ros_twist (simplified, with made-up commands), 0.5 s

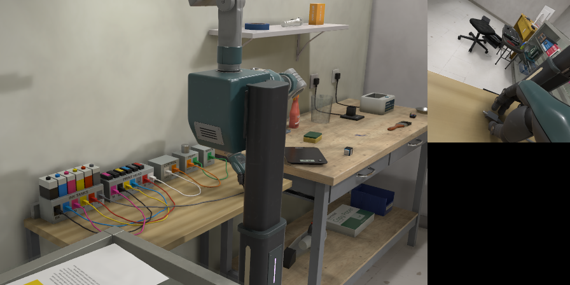R 177 -303 18, -6 -8 -99, -97 25 4, 18, tips 15 30 124, 24 63 125, 6 63 125, -10 41 66, -21 39 60. Base. Camera -877 1162 746, 62 -73 -29, -76 -65 2

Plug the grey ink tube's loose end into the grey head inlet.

twist: {linear: {x: 0.001, y: -0.001, z: -0.007}, angular: {x: 0.00, y: 0.00, z: 0.00}}
gripper: {position: 0.009}
thumb: {thumb_x: 0.000, thumb_y: 0.011, thumb_z: 0.000}
index: {index_x: 0.000, index_y: -0.011, index_z: 0.000}
middle: {middle_x: 0.000, middle_y: -0.010, middle_z: 0.000}
ring: {ring_x: 0.000, ring_y: 0.000, ring_z: 0.000}
little: {little_x: 0.000, little_y: 0.000, little_z: 0.000}
cmd_vel: {linear: {x: 0.000, y: 0.000}, angular: {z: 0.000}}
